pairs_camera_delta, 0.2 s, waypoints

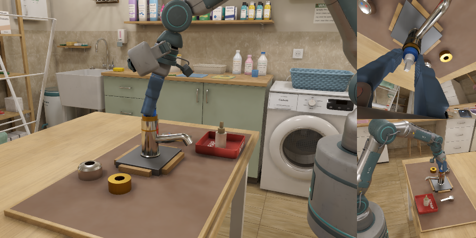R -82 -24 783, -31 92 26, -2 26 -96, 32. Camera 354, 1 -96 -26

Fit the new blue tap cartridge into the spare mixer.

position x=-1 y=+2 z=+0 rotation rx=-0.3 ry=-0.4 rz=-0.1 grip=+34
